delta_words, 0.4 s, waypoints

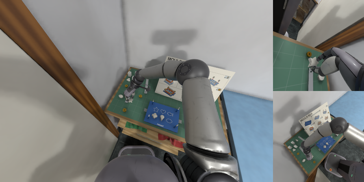R -47 561 329, 0 100 0, -83 0 -56, 8, tips 13 24 104, 13 53 105, 6 37 54, -8 35 48. Base. Head 0 54. Camera 1429, 0 81 58, 100 0 0

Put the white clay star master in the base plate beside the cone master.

R right 124 down 1 near 30 ccw 35 close 8t502516495i502485495m500501499r500500500 B500500500
